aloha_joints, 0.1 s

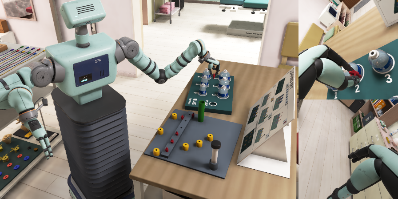R joints 14 86 10 127 100 -92 68, 428 -365 232, 0 0 -100, 100 0 0, 81, tips 13 -10 103, 18 89 104, 3 90 105. L joints 9 37 57 110 59 -125 59, 306 660 143, 4 3 -100, -50 -86 -5, 4, tips 13 -27 104, 13 -49 105, 5 -38 52. Torso joints 240. Base. Camera 1306 -507 925, -69 48 -53, 59 81 -3
[0.162, 0.642, 0.992, 1.913, 1.024, -2.185, 1.033, 0.05, 0.013, -0.027, 0.104, 0.013, -0.049, 0.105, 0.005, -0.038, 0.052, 0.240, 1.502, 0.182, 2.209, 1.744, -1.604, 1.190, 1.00, 0.013, -0.010, 0.103, 0.018, 0.089, 0.104, 0.003, 0.090, 0.105, 0.240, 0.000, 0.000, 0.000]

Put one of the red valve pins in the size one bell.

[0.136, 0.726, 1.045, 1.755, 0.951, -2.054, 0.960, 0.00, 0.015, -0.037, 0.101, 0.015, -0.040, 0.102, 0.005, -0.038, 0.053, 0.241, 1.503, 0.180, 2.208, 1.744, -1.604, 1.190, 1.00, 0.013, -0.010, 0.103, 0.018, 0.089, 0.104, 0.003, 0.090, 0.105, 0.240, 0.000, 0.000, 0.000]
